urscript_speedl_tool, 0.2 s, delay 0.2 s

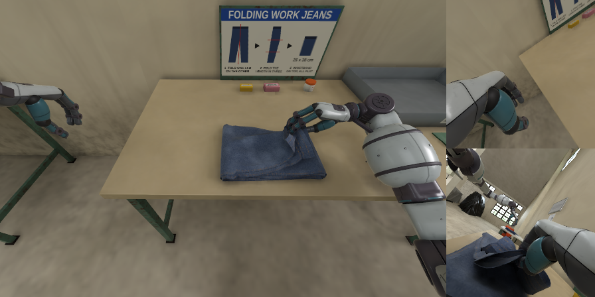R 267 423 458, -69 73 1, -73 -69 1, 0, tips 21 51 151, 27 73 155, 5 71 155. L -476 346 397, 0 100 0, -1 0 -100, 36, tips 21 -30 153, 30 -86 155, 6 -86 154. Base. Head 0 49. Camera 1311, 0 75 66, 100 0 0

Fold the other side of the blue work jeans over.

speedl(in_tool([0.000, -0.018, 0.002, -0.04, 0.00, 0.00]), a=5) # right
rq_move(255) # right
set_thumb([0.000, 0.000, 0.000]) # right
set_index([0.000, 0.000, 0.000]) # right
set_middle([0.000, 0.000, 0.000]) # right
speedl(in_tool([0.000, 0.000, 0.000, 0.00, 0.00, 0.00]), a=5) # left
rq_move(178) # left
set_thumb([0.000, 0.000, 0.000]) # left
set_index([0.000, 0.000, 0.000]) # left
set_middle([0.000, 0.000, 0.000]) # left
set_base([0.000, 0.000, 0.00])
set_head([0.00, 0.00])
